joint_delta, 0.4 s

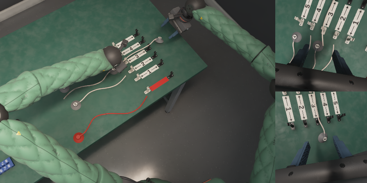R joints 107 8 -103 67 -51 70 -89, 881 215 141, -11 43 -90, 63 72 27, 60. L joints -11 131 8 127 -78 45 14, 649 410 130, 38 0 -92, -51 -83 -21, 60. Torso joints 497. Camera 70 230 1274, 37 4 -93, 23 -97 5

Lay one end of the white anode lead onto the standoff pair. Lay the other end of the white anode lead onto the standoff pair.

R501502500503500500501500 L502500500501501501500500
